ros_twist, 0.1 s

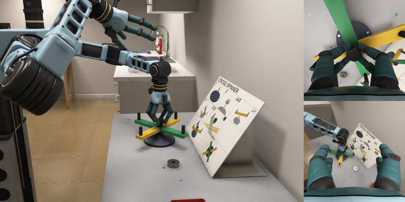R 404 -158 456, 70 52 -50, 69 -69 24, 112, tips 19 -66 131, 19 66 131, -19 66 131, -19 -66 131. L 516 11 96, 0 0 -100, 94 34 0, 14, tips 19 15 130, 19 -16 130, -19 -17 130, -19 17 130. Base. Camera 320 -1037 502, 15 95 -29, 99 -15 1

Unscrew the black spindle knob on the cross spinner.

right_twist: {linear: {x: 0.000, y: 0.000, z: 0.000}, angular: {x: 0.00, y: 0.00, z: 0.00}}
right_gripper: {position: 0.112}
right_thumb: {thumb_x: 0.000, thumb_y: 0.000, thumb_z: 0.000}
right_index: {index_x: 0.000, index_y: 0.000, index_z: 0.000}
right_middle: {middle_x: 0.000, middle_y: 0.000, middle_z: 0.000}
right_ring: {ring_x: 0.000, ring_y: 0.000, ring_z: 0.000}
left_twist: {linear: {x: 0.000, y: 0.000, z: 0.000}, angular: {x: 0.01, y: -0.02, z: 1.95}}
left_gripper: {position: 0.000}
left_thumb: {thumb_x: 0.000, thumb_y: 0.000, thumb_z: 0.000}
left_index: {index_x: 0.000, index_y: 0.000, index_z: 0.000}
left_middle: {middle_x: 0.000, middle_y: 0.000, middle_z: 0.000}
left_ring: {ring_x: 0.000, ring_y: 0.000, ring_z: 0.000}
cmd_vel: {linear: {x: 0.000, y: 0.000}, angular: {z: 0.00}}
